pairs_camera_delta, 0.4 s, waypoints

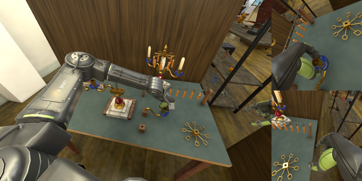R 478 107 429, -46 51 73, 41 -61 68, 34, tips 15 13 124, 16 80 126, 6 43 74, -10 40 66, -21 39 59. L 165 110 596, -7 73 67, -90 24 -37, 31, tips 15 -24 124, 24 -69 126, 6 -71 125, -9 -41 57, -22 -42 51. Base. Head 24 42. Camera 567, 0 -74 -67

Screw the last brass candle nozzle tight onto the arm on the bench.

R: position x=+1 y=-1 z=+0 rotation rx=+0.1 ry=+0.0 rz=+0.0 grip=-1 thumb thumb_x=+0 thumb_y=+0 thumb_z=+0 index index_x=+0 index_y=+0 index_z=+0 middle middle_x=+0 middle_y=+0 middle_z=-1 ring ring_x=+0 ring_y=+0 ring_z=+0 little little_x=+0 little_y=+0 little_z=+0 | L: position x=+3 y=-1 z=+0 rotation rx=+2.9 ry=-32.2 rz=-30.5 grip=+1 thumb thumb_x=+0 thumb_y=+1 thumb_z=+0 index index_x=+0 index_y=-1 index_z=+0 middle middle_x=+0 middle_y=+0 middle_z=+0 ring ring_x=-1 ring_y=+0 ring_z=+3 little little_x=+0 little_y=+0 little_z=+3 | base forward=+0 left=-1 turn_left=+0.0
